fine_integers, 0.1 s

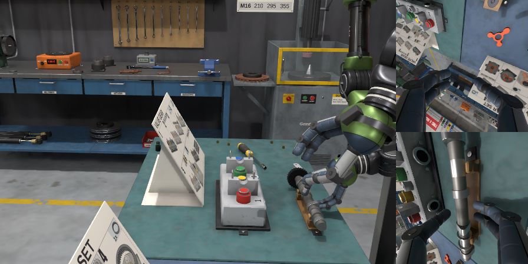R 273 185 56, 65 0 -76, -76 -1 -65, 41, tips 0 -29 145, 12 29 147, -12 29 147. L 405 577 326, 61 -33 -72, -1 91 -42, 42, tips 0 30 145, 12 -29 147, -12 -29 147. Base. Camera 569 1191 585, 4 -95 -32, -100 -5 1
27326,18457,5568,-18250,18037,-6640,4087,0,-2936,14541,1151,2859,14671,-1152,2864,14663,40531,57689,32586,-1979,24311,-5377,4203,0,3046,14546,1152,-2866,14654,-1151,-2870,14652,0,0,0

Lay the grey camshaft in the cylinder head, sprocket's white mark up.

28091,18432,4642,-18254,18035,-6617,3178,0,-2426,14541,1152,2352,14671,-1151,2356,14662,40544,57703,32576,-1975,24314,-5371,4200,0,3056,14516,1151,-2901,14661,-1152,-2905,14659,-9,-3,-1
